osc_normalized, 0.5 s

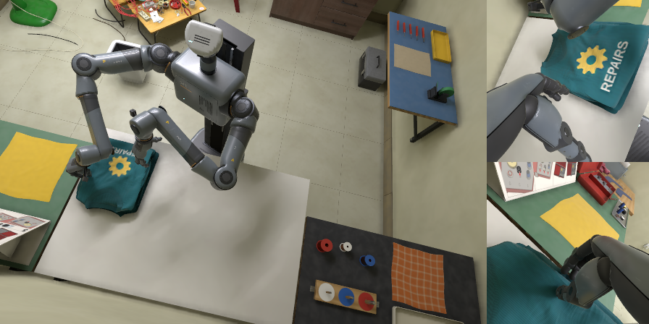R 639 -262 72, -5 9 -99, 50 -86 -10, 20, tips 17 29 124, 25 65 125, 6 65 125, -14 66 121. L 408 -41 228, -43 10 -90, -88 14 44, 96, tips 17 13 122, 29 -106 123, 6 -107 124, -18 -107 121. Base. Camera 675 445 1324, -38 -11 -92, -54 83 13

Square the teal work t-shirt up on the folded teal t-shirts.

[-0.005, 0.006, 0.003, 0.000, 0.000, 0.000, 0.58, 0.000, 0.000, 0.000, 0.000, 0.000, 0.000, 0.000, 0.000, 0.000, 0.000, 0.000, 0.000, 0.000, 0.000, 0.000, 0.000, 0.000, 0.000, -1.00, 0.000, 0.000, 0.000, 0.000, 0.000, 0.000, 0.000, 0.000, 0.000, 0.000, 0.000, 0.000, 0.000, 0.000, 0.000]
